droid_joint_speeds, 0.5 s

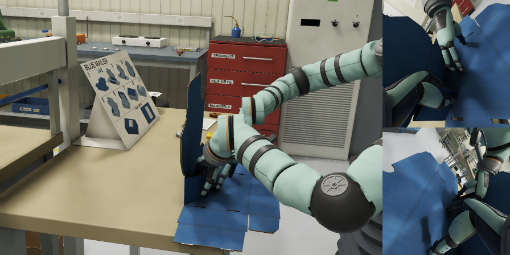R joints 61 45 -68 101 69 -51 11, 494 -50 813, 20 -5 -98, 34 94 2, 79, tips 9 -7 104, 18 86 105, 3 84 105. L joints 52 34 -46 93 68 -72 16, 537 59 826, 12 8 -99, -55 83 0, 0, tips 13 -35 104, 18 -46 106, 3 -43 104. Torso joints 230. Base. Camera 427 946 1255, 15 -94 -29, -98 -17 4

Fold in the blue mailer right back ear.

[0.00, 0.00, 0.00, 0.00, 0.00, 0.00, 0.00, 0.06, 0.000, 0.000, 0.000, 0.000, 0.000, 0.000, 0.000, 0.000, 0.000, -0.05, -0.04, -0.02, -0.04, -0.13, 0.08, 0.01, 1.00, -0.003, 0.000, -0.001, 0.000, -0.003, 0.002, 0.000, 0.000, 0.000, -0.001, 0.000, 0.000, 0.000]
